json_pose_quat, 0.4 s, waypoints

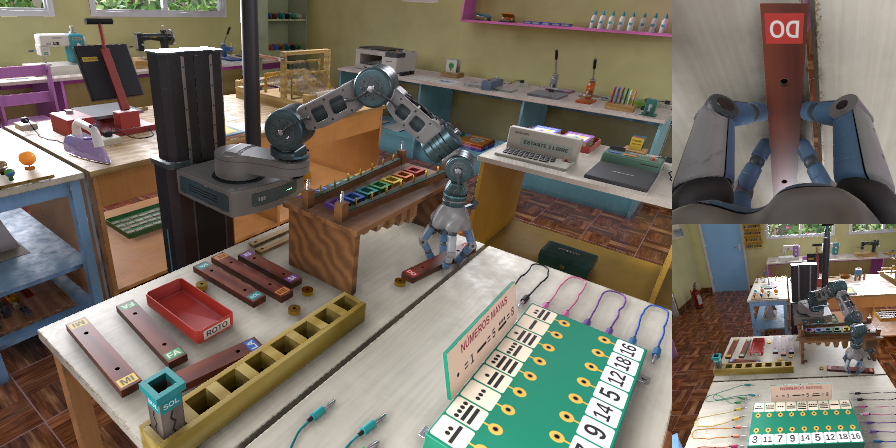R 646 221 18, 0 -1 -100, 57 -82 1, 52, tips 0 -35 156, 36 0 157, 0 36 157, -35 0 157. Base. Camera 1100 -846 642, -56 71 -44, 77 63 5
{"arm": {"position": [0.646, 0.221, 0.018], "rotation": [0.003, 0.954, 0.299, 0.001], "gripper": 0.052, "thumb": [0.000, -0.035, 0.156], "index": [0.036, 0.000, 0.157], "middle": [0.000, 0.036, 0.157], "ring": [-0.035, 0.000, 0.157]}, "base": [0.000, 0.000, 0.000]}

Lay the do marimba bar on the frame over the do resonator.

{"arm": {"position": [0.637, 0.227, 0.161], "rotation": [0.000, 0.941, 0.339, 0.002], "gripper": 0.038, "thumb": [0.000, -0.009, 0.144], "index": [-0.006, 0.000, 0.133], "middle": [0.000, -0.006, 0.133], "ring": [0.006, 0.000, 0.134]}}
